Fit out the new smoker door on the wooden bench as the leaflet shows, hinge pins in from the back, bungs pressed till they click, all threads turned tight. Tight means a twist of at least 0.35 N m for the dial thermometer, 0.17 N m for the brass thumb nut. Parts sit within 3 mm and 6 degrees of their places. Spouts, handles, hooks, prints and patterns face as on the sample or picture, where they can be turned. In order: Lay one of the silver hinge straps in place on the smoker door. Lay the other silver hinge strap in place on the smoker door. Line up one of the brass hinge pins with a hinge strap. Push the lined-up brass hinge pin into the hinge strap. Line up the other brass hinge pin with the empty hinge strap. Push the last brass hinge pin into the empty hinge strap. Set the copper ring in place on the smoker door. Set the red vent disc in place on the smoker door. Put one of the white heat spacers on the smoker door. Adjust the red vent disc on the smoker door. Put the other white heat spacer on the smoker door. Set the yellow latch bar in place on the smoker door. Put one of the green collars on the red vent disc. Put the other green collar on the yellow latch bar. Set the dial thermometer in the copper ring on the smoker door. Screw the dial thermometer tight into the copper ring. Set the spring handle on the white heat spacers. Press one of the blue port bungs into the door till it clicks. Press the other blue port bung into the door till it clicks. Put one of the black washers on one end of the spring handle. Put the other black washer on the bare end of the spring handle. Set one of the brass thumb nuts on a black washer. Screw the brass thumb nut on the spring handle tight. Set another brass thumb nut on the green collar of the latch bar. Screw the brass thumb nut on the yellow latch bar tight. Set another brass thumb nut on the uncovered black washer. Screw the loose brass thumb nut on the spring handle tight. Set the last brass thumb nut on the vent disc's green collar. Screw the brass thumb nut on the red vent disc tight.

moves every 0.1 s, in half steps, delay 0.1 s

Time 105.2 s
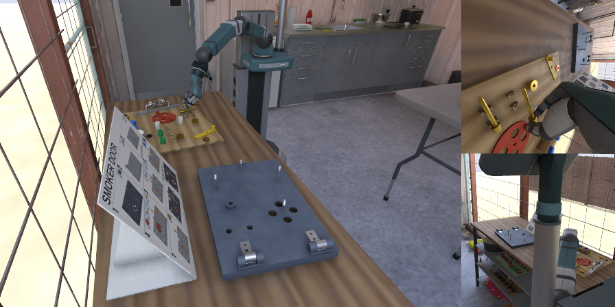C533 R448622555432573498538533413004t516533624i516559626m507545562e515554654

R500482500t501515495i503485495
Rt501517494i503484494
Ri503483494
hold
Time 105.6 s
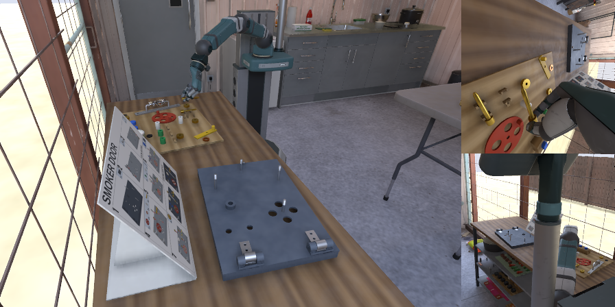C533 R448619555432573498538533413003t516534624i516559626m507545562e515553654

hold
B502500500
B507500500
B512500500
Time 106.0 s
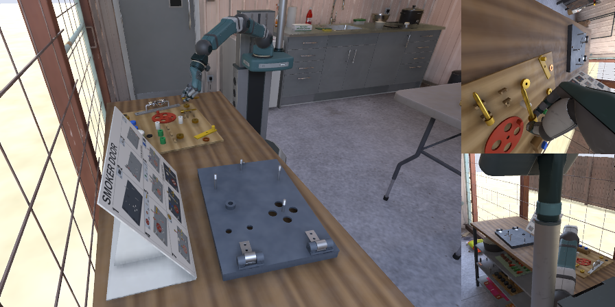C533 R449619554432573498538532413003t516534624i517559626m507545562e515553653

B517500500
B521500500
B526500500
B530500499
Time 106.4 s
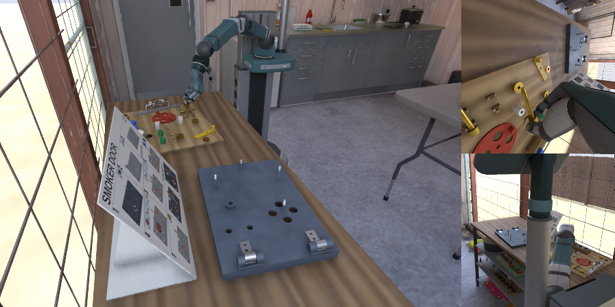C533 R451619545432573498538533413003t516534624i517559626m507545562e518553644

B535500499
B539500499
B543500500
B546500500
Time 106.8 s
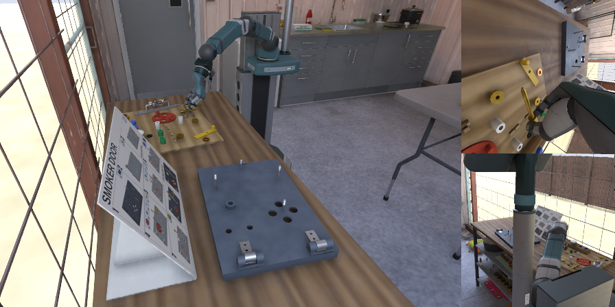C533 R456619529432573498538533413003t516534624i517559626m507545562e522553628

B550500500
B554500499
B557500499
B560500499
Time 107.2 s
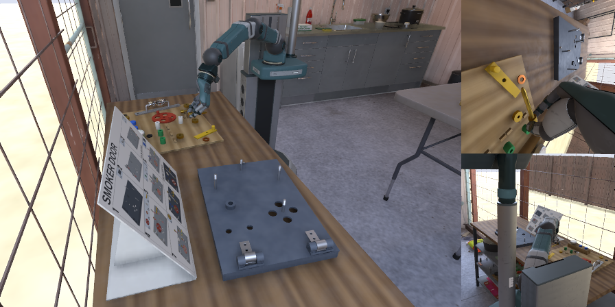C533 R461619509432573498537533413003t516534624i517559626m507545562e527553612

B563500499
B565500499
B567500499
B569500499
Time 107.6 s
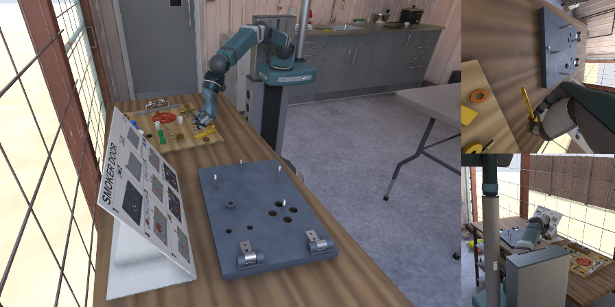C533 R468619483432573498537533413003t516534624i517559626m507545562e534553585

B571500499
B572500500
B573500500
B573500499
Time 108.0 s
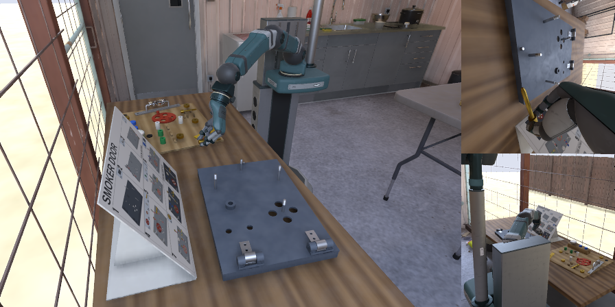C533 R478619448432573499537533413003t516534624i517559626m507545562e545553547

B574500499
B574500499
B573500499
B573500499
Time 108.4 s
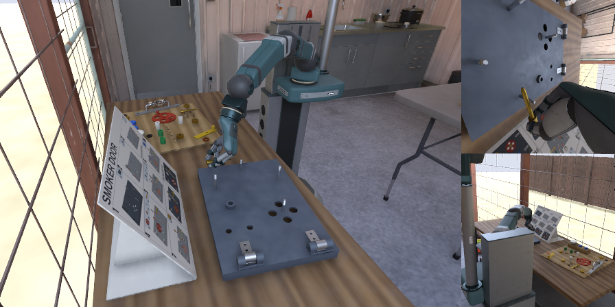C533 R486619417432573499537533413003t516534624i517559626m507545562e554553516

B572500499
B570500499
B569500499
B567500499
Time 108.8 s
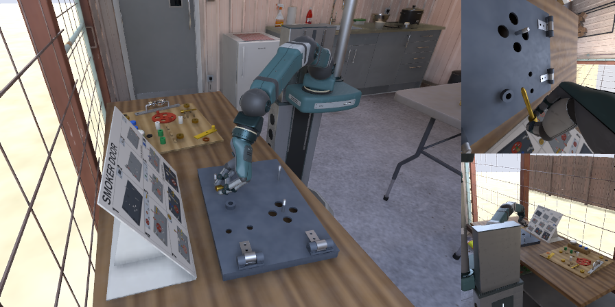C533 R494619387432573499537533413003t516534624i517559626m507545562e562553486

B565500499
B562500500
B560500500
B557500499
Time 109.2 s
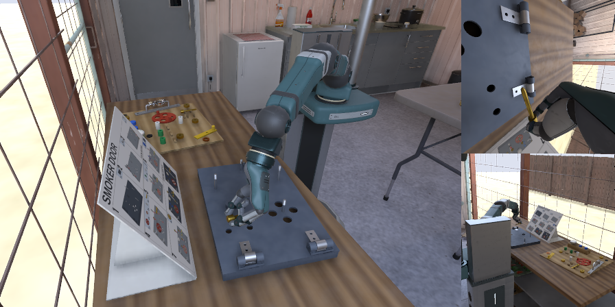C533 R500619363432573499537533413003t516534624i517559626m507545562e567553465

Rt502516494i502482493 B553500499
B550500500
B547500500
B543500499
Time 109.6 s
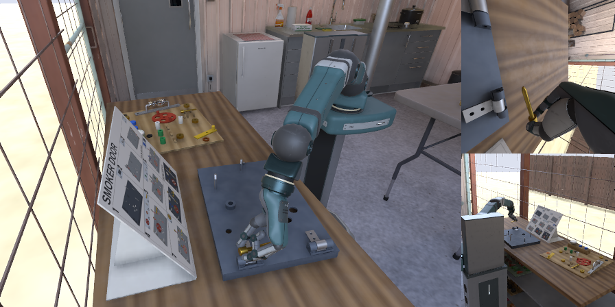C533 R507619339432573499536533413003t516534624i516559626m507545562e575553437

B538500499
B534500500
B530500500
B526500500
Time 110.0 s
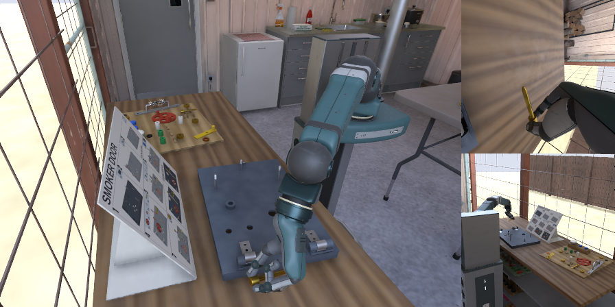C533 R511619324432573499536533413003t516534624i516559626m507545562e579553422

B521500500
B516500500
B511500500
B506500500
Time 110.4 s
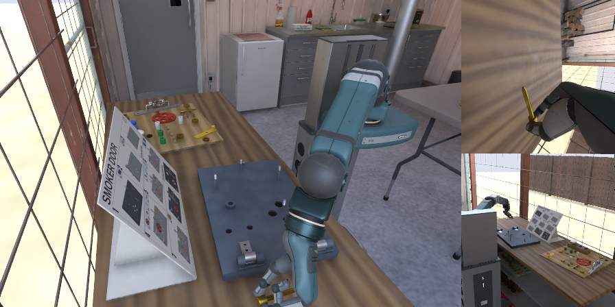C533 R513619317432573499536533413003t516534624i516559626m507545562e581553416

hold
hold
hold
hold
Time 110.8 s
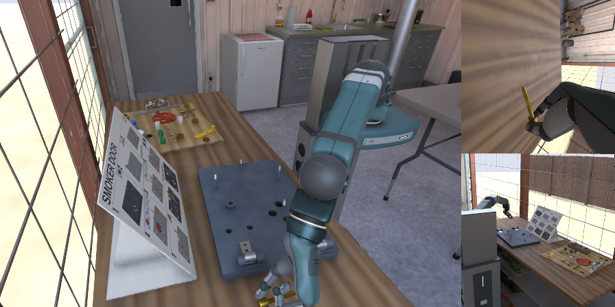C533 R513619316432573499536533413003t516534624i516559626m507545562e581553414

R496500514
R487500532502502500500
R477498556504504500500
R465498571504506500500
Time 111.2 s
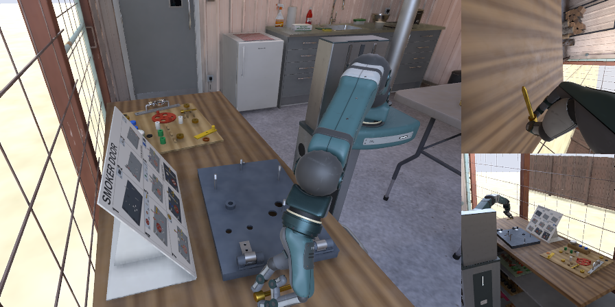C533 R511619321432573501535534413003t516534624i516559626m507545562e581550416

R445500571506510500500
R429502561506510498500
R421514549506510498500t500514496i503485495
R421526545504510500500t500509498i502490497
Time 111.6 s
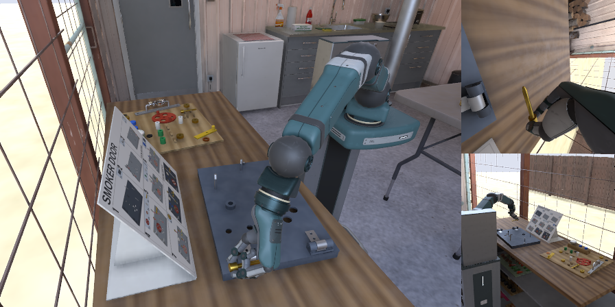C533 R496620337433573509528537412003t516534624i516559626m507545562e574547422

R433536537502508500500t500510497i502488496
R447542529500508500500t500513496i502486495
R466534519t500515495i502485494
R480520512500502500500t501516495i503483494
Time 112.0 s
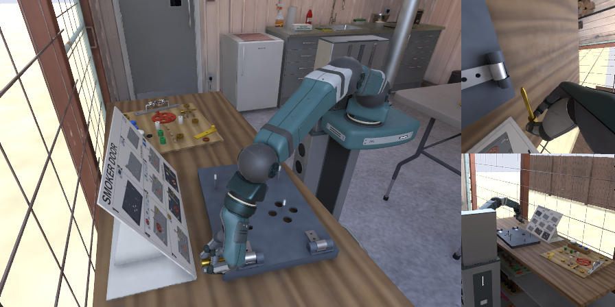C533 R484628343433573514523538411004t516533624i516559626m507545562e568555423

R492508506t501517494i503483493
R498502502500500500500
hold
hold
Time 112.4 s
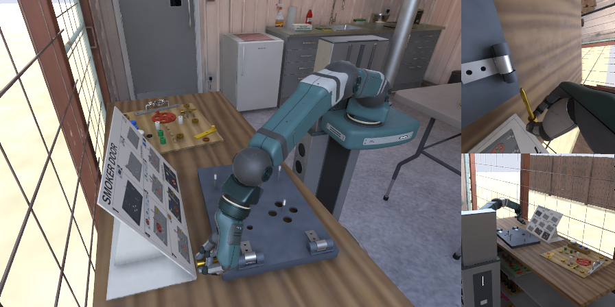C533 R483630344433573514523539411003t516534624i517559625m507545562e567556423

hold
R510500512
R522500526
R535498543
R545498555
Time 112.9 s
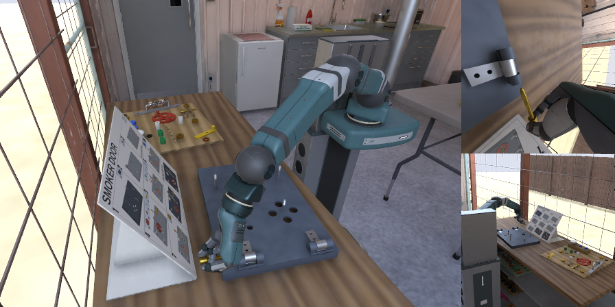C533 R486630348433573514523538411003t516534624i517559625m507545562e570546426

R551498561500502500500
R551500563
R549500561
R549502559
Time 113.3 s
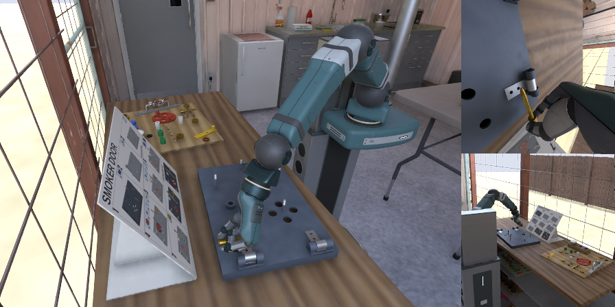C533 R496630359433573514522538410003t516534624i517559625m507545562e575534432

R545506557
R537512549
R522520528500502498500
R506524508
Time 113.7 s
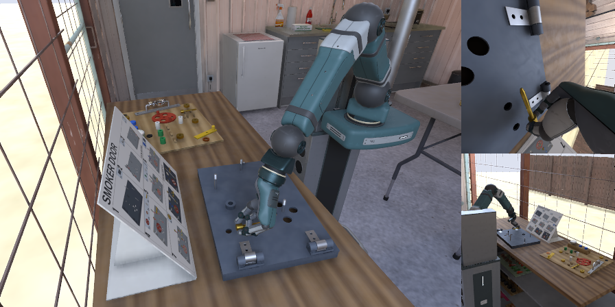C533 R506631371433573515522538410003t516534624i517559625m507545562e580525438

R500520496t502514496i502485495
R500512490502498500500t501509497i501490497
R502508488t501508498i500492498
R502504484500498500500
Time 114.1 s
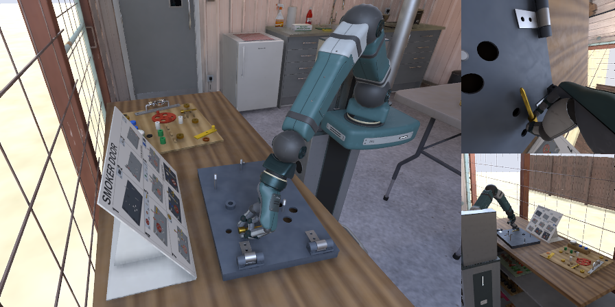C533 R507635371433573515522539411004t516533624i516559626m507545562e579527436

R500502484
R500502486500498500500
hold
R502500498t500510497i501492497
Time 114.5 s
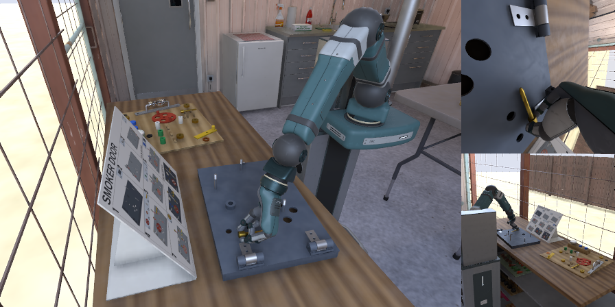C533 R507636368433573514523538411005t516532625i516558626m507545562e579528435

R500490502t500512496i501491496
R496480504500502500500t500510497i501492497
R486472492t500508498i501492498
R472470474
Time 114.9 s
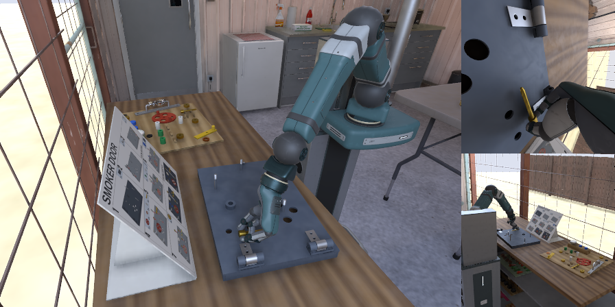C533 R507634369433573514523538411004t516533624i516559625m507545562e579527436

R459482455t500509498i502489497
R449494445t500511497i502488496
R443500439t500513496i502486495
R443500439t501515495i503485494
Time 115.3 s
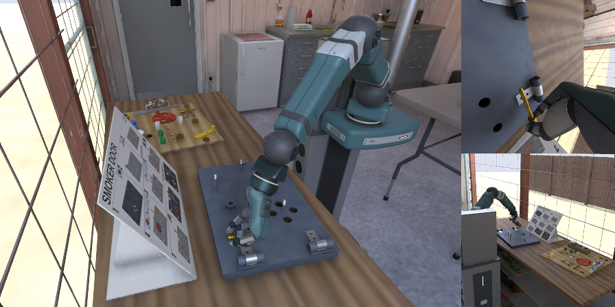C533 R497630358433573515523539411004t516533625i516559626m507545562e574537430

R447500441t501517494i503484494
R453498447t501518494i503483494
R465498459t501517494i502483493
R478498474
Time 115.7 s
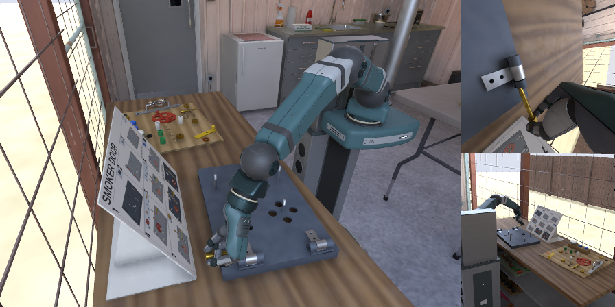C533 R485630346434573515523539411003t516534624i516559626m507545562e568553424

R490498488
hold
hold
hold
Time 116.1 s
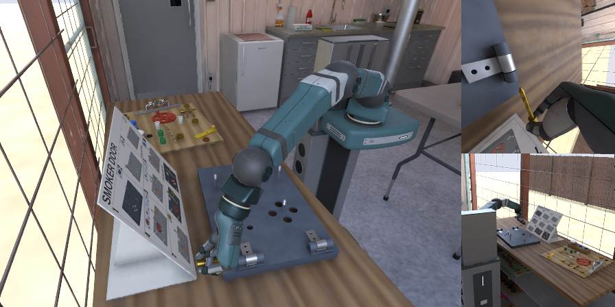C533 R483630344433573514523538411003t516534624i516559625m507545562e567556423

hold
R500500500502502498500
R502504502504504494500
R502510504504504490500
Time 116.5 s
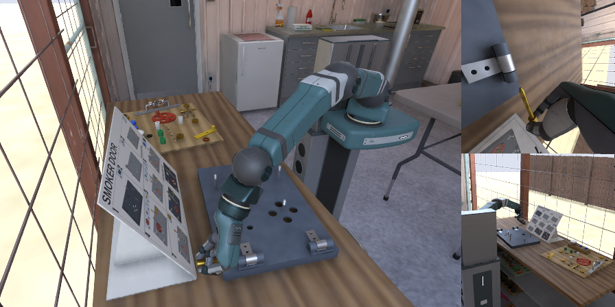C533 R483630344435574516523539411003t516534624i516559625m507545562e567558423

R502514504506506490500
R502516504
R502518502
R502514502
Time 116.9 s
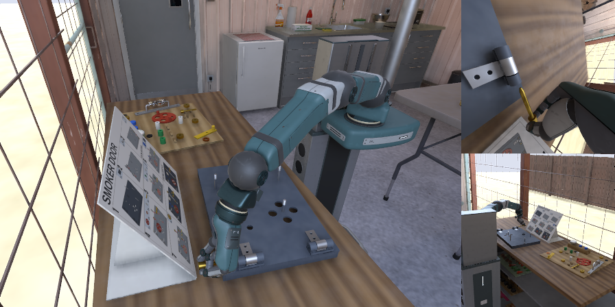C533 R484633345439577520522540411003t516534624i516559625m507545562e566562422

R502510500
R502506500
R502502500
hold
